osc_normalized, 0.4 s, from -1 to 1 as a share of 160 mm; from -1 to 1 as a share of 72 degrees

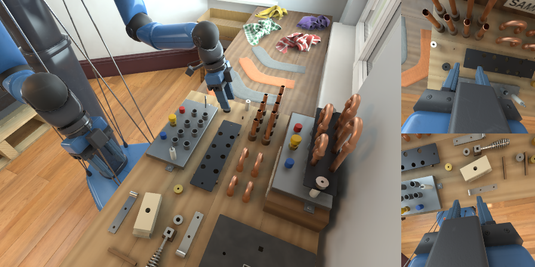R 387 -281 148, 37 0 -93, 0 -100 0, 40. L 558 91 120, 34 0 -94, 1 -100 1, 40. Base. Camera 736 -473 628, -30 59 -75, 91 42 -3

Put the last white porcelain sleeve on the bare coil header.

[0.000, 0.000, 0.000, 0.000, 0.000, 0.000, 0.15, 0.225, 0.519, -0.099, 0.001, -0.003, -0.009, 0.15, 0.000, 0.000, 0.000]
